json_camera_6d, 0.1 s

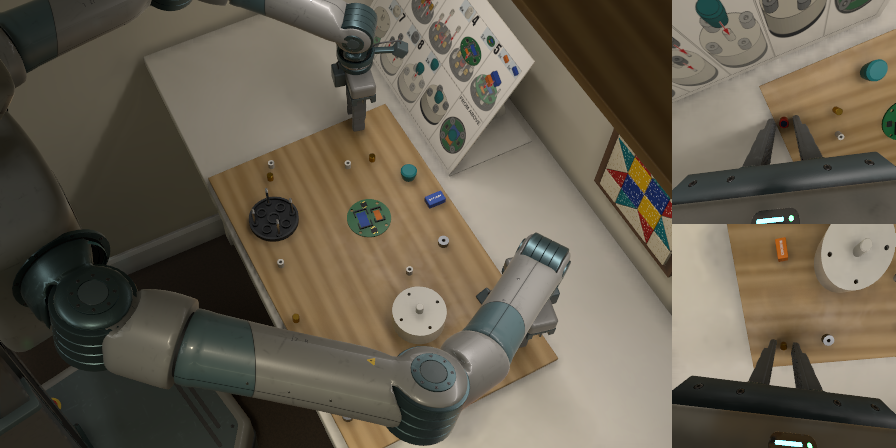R 316 190 1629, 2 51 86, -23 -83 50, 29. L 41 -217 1886, 2 52 86, 23 83 -51, 34. Base. Camera 1534, -2 -52 -86
{"right": {"position": [0.316, 0.190, 1.629], "rotation": [-0.974, 0.204, -0.101, -0.226, -0.833, 0.504], "gripper": 0.029}, "left": {"position": [0.041, -0.217, 1.886], "rotation": [0.973, -0.208, 0.103, 0.231, 0.831, -0.505], "gripper": 0.034}, "base": [0.000, 0.000, 0.000]}

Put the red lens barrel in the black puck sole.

{"right": {"position": [0.316, 0.190, 1.629], "rotation": [-0.976, 0.196, -0.097, -0.218, -0.835, 0.505], "gripper": 0.010}, "left": {"position": [0.040, -0.218, 1.887], "rotation": [0.973, -0.207, 0.104, 0.231, 0.832, -0.505], "gripper": 0.015}, "base": [0.000, 0.000, 0.000]}
